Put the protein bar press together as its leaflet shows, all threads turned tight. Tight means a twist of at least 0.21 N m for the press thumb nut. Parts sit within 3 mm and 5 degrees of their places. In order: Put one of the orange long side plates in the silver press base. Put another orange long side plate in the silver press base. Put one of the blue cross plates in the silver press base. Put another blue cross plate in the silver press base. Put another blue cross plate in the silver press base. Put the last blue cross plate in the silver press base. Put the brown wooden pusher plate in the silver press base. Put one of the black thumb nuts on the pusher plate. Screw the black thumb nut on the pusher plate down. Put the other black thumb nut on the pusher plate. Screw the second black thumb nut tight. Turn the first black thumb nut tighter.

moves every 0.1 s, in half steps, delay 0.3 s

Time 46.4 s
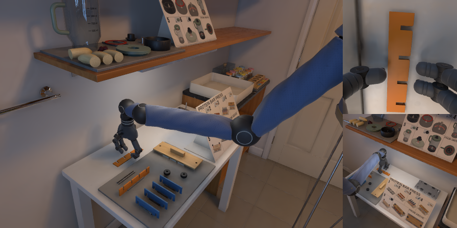C527 R456673480500600500419500558040t500470662i515532660m485532660e575599430

Rt500510497
Rt500510497
Rt500509496
Rt500509496
Rt500509496
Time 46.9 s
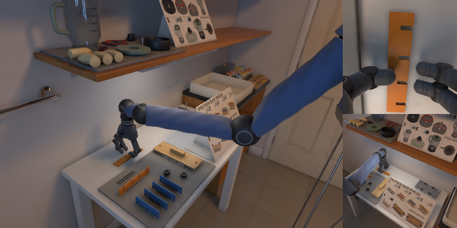C527 R456673480500600500419500558024t500486657i515532660m485532660e575599430

Rt500509495
R502496499499500498500t500509495
R499494498495500491500t500508495
R497494499489502485500t500508495
R497500499491502489500t500508494
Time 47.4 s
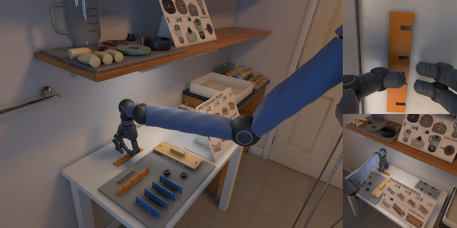C527 R456673480501600499419501558011t500499650i515532660m485532660e575599430

R501508497t500508494
R503508496499500498500t500508494
R503504498t500507494
R509500492t500507493
R516500488t500507493
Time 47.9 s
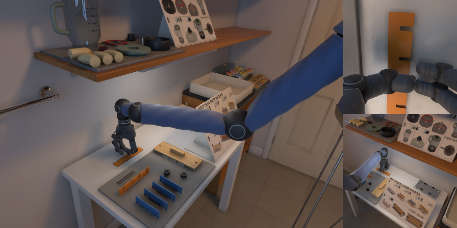C527 R456675480508599494420510559000t500512642i515532660m485532660e569594432

R519498485t500507493
R520498487t500506493
R521498484t500506493
R521498484t500506493
R519496485t500505494
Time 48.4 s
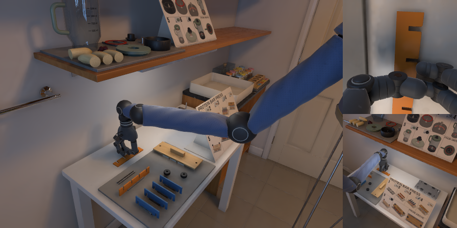C527 R459676478508599494420510559000t500522632i515532660m485532660e573597431

R519498485t500505494
R519496485t500503497
R519496485
R518498488t500501500
R515498489
